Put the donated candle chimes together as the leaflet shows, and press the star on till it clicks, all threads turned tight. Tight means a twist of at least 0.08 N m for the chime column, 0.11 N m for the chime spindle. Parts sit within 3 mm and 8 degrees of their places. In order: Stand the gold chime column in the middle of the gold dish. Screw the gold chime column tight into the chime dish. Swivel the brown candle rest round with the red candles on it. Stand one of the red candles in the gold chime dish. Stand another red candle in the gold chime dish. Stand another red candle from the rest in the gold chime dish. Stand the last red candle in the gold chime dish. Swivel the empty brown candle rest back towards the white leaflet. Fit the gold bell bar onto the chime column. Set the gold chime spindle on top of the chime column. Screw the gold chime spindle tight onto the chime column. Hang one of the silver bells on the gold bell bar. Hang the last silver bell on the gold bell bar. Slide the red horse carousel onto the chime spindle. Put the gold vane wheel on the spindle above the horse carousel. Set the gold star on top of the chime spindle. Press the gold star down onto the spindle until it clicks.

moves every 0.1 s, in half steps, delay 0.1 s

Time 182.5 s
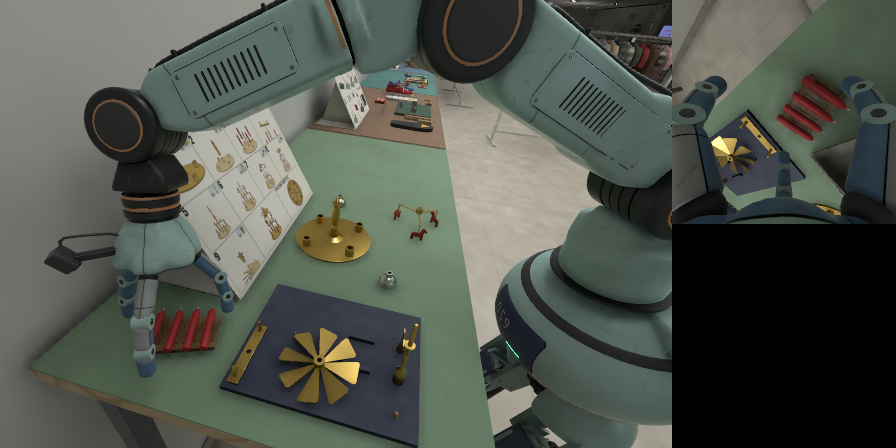C533 R448590317504597474487526596136t500424647i566538647m434538646e526499340

hold
hold
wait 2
R500512498
R498526498
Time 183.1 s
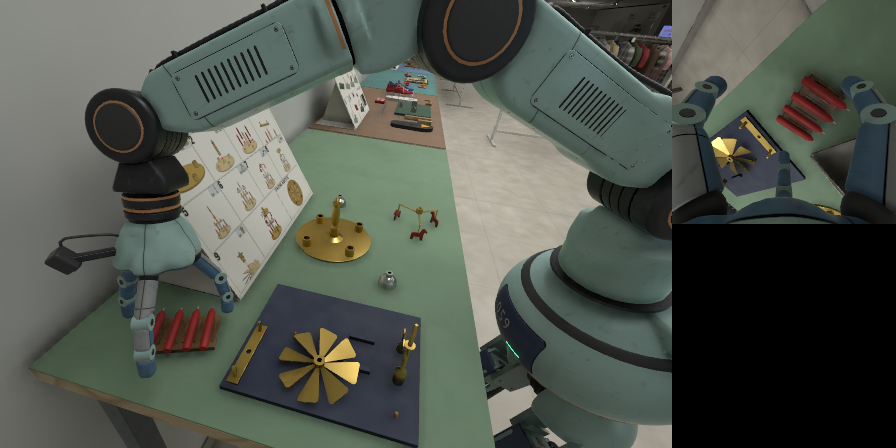C533 R448591317504597474487526596136t500424647i566538647m434538646e526499340

R498534500
R500534500
R500530500
R500524500
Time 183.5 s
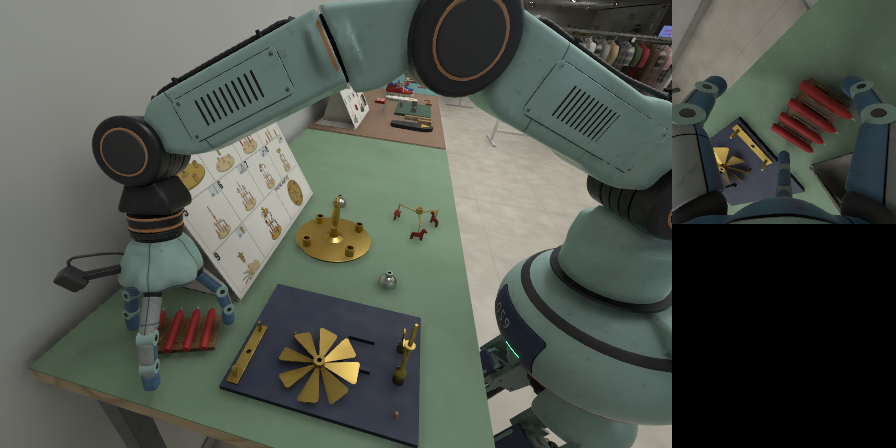C533 R448597317504597474487526596136t500424647i566538647m434538646e525502340

R500514500
hold
hold
Rt500506500i495497500m506497500
Rt500512500i490494500m511494500
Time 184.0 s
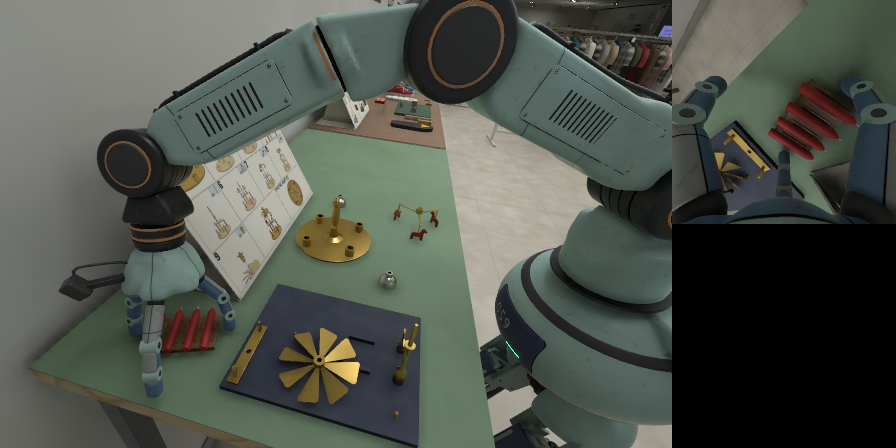C533 R448599317504597474487526596136t500424647i566538647m434538646e524504340

Rm511494500
Rt500508500i492496500m504497500
Rt500504500i497498500m503498500
Rt500496500i499499500m503498500
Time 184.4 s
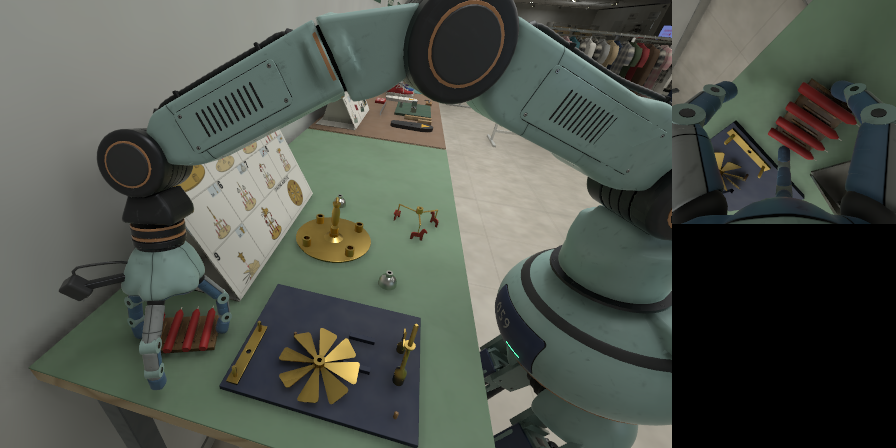C533 R448599317504597474487526596112t500437647i556532647m444532646e524503340

Rt500496501i494497501m508496501
Rt500498501i493496501m508495501
Rt500505500i490495500m511494500
Rt500506500i490495500m510495500
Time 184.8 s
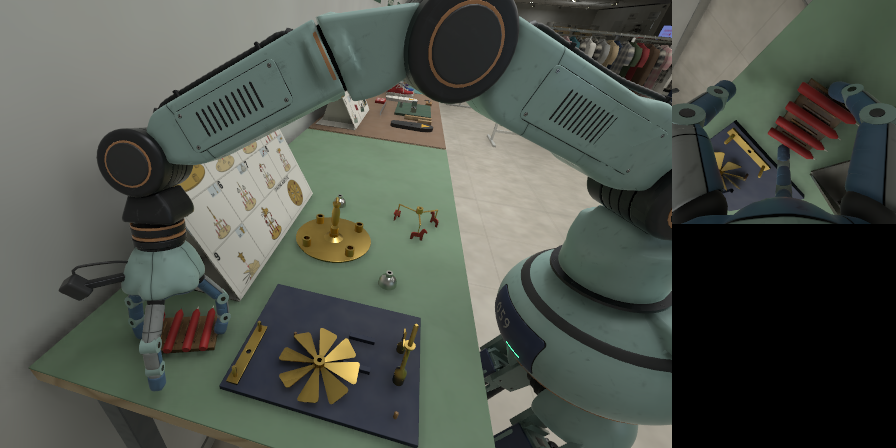C533 R448599317504597475487526596108t500434648i553530647m448529647e524503340

Rt500505500m510496500
R500504498t500501499i502503500m497504500
R500506498m496505500
Rt500499499i503504499m496506500
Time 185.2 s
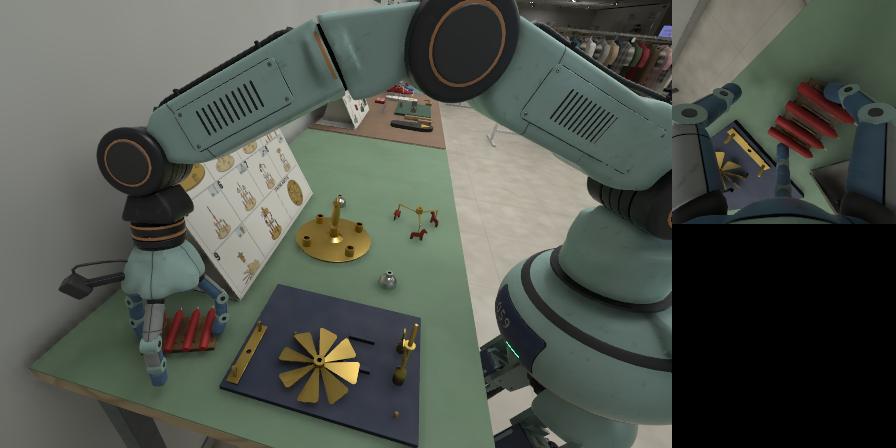C533 R448599317504597475487526596102t500440647i552528647m449527647e524503340

Ri501503500
Ri500503500m499503500
hold
Rm501501500
Ri498500500m502500500
hold
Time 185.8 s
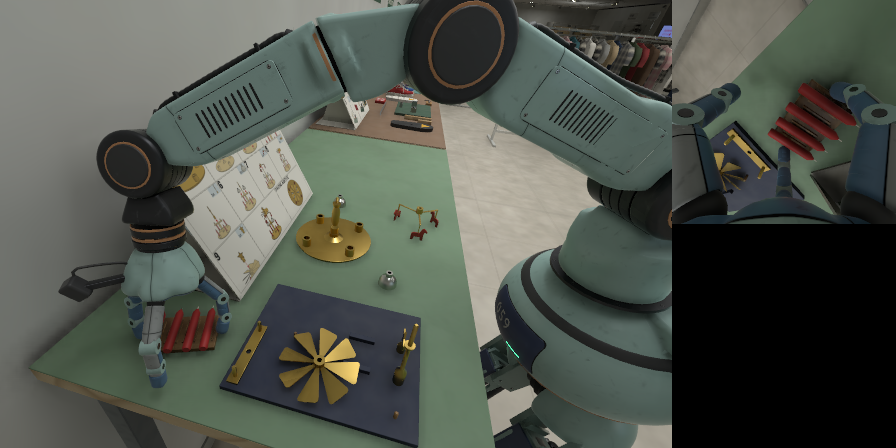C533 R448600317504597475487526596110t500439646i555532646m444533646e524504340

R498500500500506500500i497500500m503500500
R496500499500514500500i497500500
R493500495502520500500i497500500m504499500
R491500493504524499500i497500500m504498501
